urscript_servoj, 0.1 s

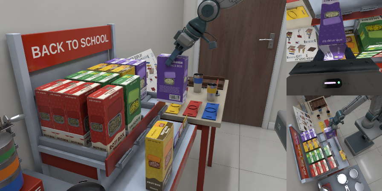R joints -4 8 -12 115 1 21 2, 589 -69 299, 57 -10 -82, 17 99 0, 54. Torso joints 542. Base. Camera 451 785 478, 27 -90 -35, -96 -28 -2
servoj([-0.0757, 0.1457, -0.2110, 2.0115, 0.0156, 0.3723, 0.0306])
rq_move(130)
set_torso([0.542])
set_base([0.000, 0.000, 0.0000])

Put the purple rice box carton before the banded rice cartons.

servoj([-0.2987, 0.1719, -0.4038, 1.9928, -0.3149, 0.4282, 0.6039])
rq_move(139)
